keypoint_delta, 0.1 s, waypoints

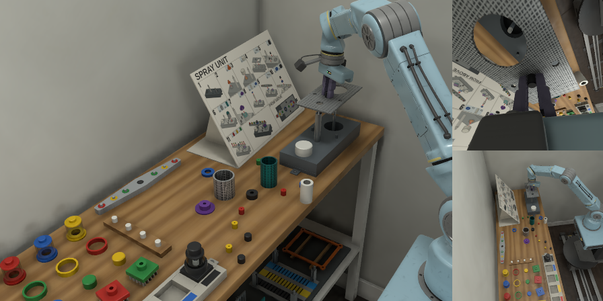R 260 623 1293, -8 100 -4, 47 1 -88, 13. Base. Camera 807, -2 53 85, 100 4 0

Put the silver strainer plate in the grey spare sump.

R500506500504500488492500511 B500500500
